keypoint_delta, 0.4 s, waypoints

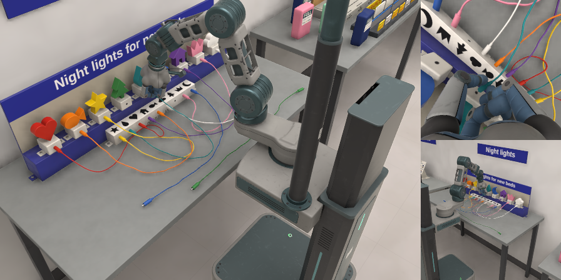R -224 947 1296, -19 96 19, -67 2 -74, 3, tips 0 -22 157, -16 0 128, 0 0 145, 22 0 96. Base. Camera 1056, 0 67 74, 100 0 0

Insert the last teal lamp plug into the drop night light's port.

R494500505498500495505500501t500512495i499500499m500490492r501500502 B500500500
